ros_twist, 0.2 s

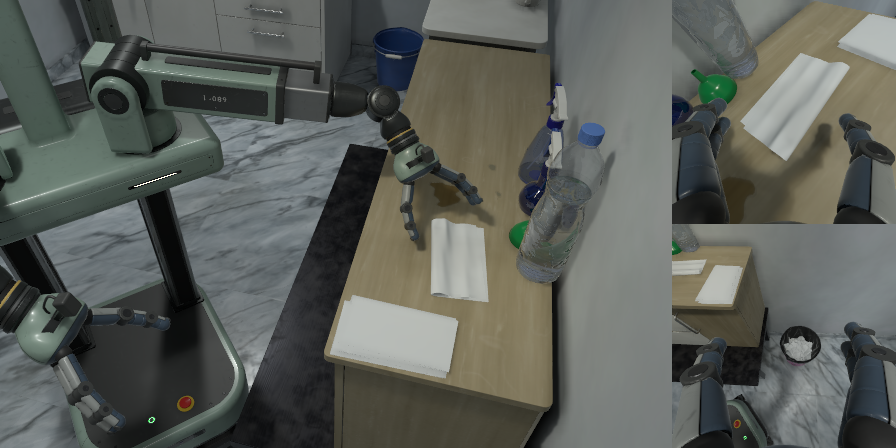R 611 1 1101, 53 60 -60, 76 -65 3, 126, tips 0 -75 146, 12 74 147, -12 74 147. L 501 605 989, 78 12 -62, -3 -97 -23, 124, tips 0 72 145, 12 -70 147, -12 -70 147. Camera 1062 33 1749, -60 36 -71, 50 86 1

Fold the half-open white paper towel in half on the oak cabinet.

right_twist: {linear: {x: 0.000, y: 0.000, z: 0.000}, angular: {x: 0.00, y: 0.00, z: 0.00}}
right_gripper: {position: 0.126}
right_thumb: {thumb_x: 0.000, thumb_y: 0.000, thumb_z: 0.000}
right_index: {index_x: 0.000, index_y: 0.000, index_z: 0.000}
right_middle: {middle_x: 0.000, middle_y: 0.000, middle_z: 0.000}
left_twist: {linear: {x: 0.022, y: -0.028, z: 0.002}, angular: {x: -0.12, y: -0.03, z: 0.71}}
left_gripper: {position: 0.125}
left_thumb: {thumb_x: 0.000, thumb_y: 0.000, thumb_z: 0.000}
left_index: {index_x: 0.000, index_y: 0.000, index_z: 0.000}
left_middle: {middle_x: 0.000, middle_y: 0.000, middle_z: 0.000}
